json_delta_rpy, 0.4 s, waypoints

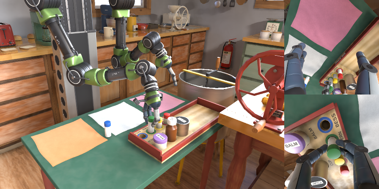R 589 -12 84, -1 0 -100, -96 28 1, 19, tips 0 -17 145, 12 19 146, -12 20 146. L 413 241 163, 0 0 -100, 86 51 0, 126, tips 0 75 145, 12 -74 147, -12 -74 147. Base. Camera 1152 -595 582, -67 62 -41, 67 74 2

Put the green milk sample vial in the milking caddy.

{"right": {"position": {"x": 0.6, "y": 0.3, "z": -11.2}, "rotation": {"roll": 0.2, "pitch": -0.4, "yaw": -0.5}, "grip": 0.04, "thumb": {"thumb_x": 0.0, "thumb_y": 10.9, "thumb_z": -3.8}, "index": {"index_x": 0.0, "index_y": -10.0, "index_z": -4.0}, "middle": {"middle_x": 0.0, "middle_y": -10.0, "middle_z": -3.0}}, "base": {"forward": 0.3, "left": 0.1, "turn_left": 0.0}}
